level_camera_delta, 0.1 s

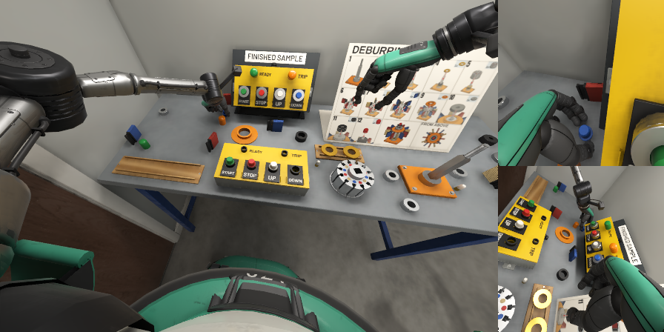R 306 262 380, -1 100 0, -87 -1 49, 19, tips 15 23 124, 15 71 126, 6 43 74, -10 40 66, -21 40 59. L -110 440 589, 28 94 21, 60 0 -80, 32, tips 15 -23 124, 23 -70 125, 6 -70 126, -10 -40 67, -22 -39 60. Base. Head 9 49. Camera 464, -1 82 57, 100 2 0

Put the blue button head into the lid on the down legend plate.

R500500500500500500501t500500500i500500500m500500500r500500499l500500500 L501497499500500500501t500500500i500501500m500500500r500500499l501500500 B500500500 E500500
